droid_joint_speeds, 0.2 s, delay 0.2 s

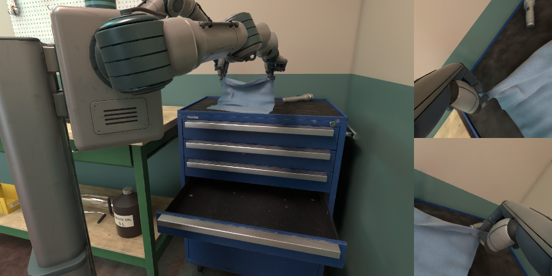R joints 101 -19 67 27 -75 -31 45, 732 242 532, 29 37 -88, 85 32 42, 0, tips 15 46 119, 17 59 122, 7 33 70, -8 29 64, -17 31 57. L joints 135 7 -38 67 46 -54 -3, 624 481 522, -14 -8 -99, -88 -44 16, 0, tips 14 -45 120, 18 -58 121, 7 -33 70, -8 -29 64, -17 -31 56. Torso joints 833. Camera -15 -597 606, 43 85 -30, 89 -46 -2

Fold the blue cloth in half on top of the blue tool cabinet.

[-0.22, -0.19, 0.24, -0.47, 0.24, -0.12, -0.61, 1.00, 0.000, 0.000, 0.000, 0.000, 0.000, 0.000, 0.000, 0.000, 0.000, 0.000, 0.000, 0.000, 0.000, 0.000, 0.000, -0.10, 0.00, 0.02, -0.03, -0.01, 0.01, 0.07, 1.00, 0.000, 0.000, 0.000, 0.000, 0.000, 0.000, 0.000, 0.000, 0.000, 0.000, 0.000, 0.000, 0.000, 0.000, 0.000, 0.000]
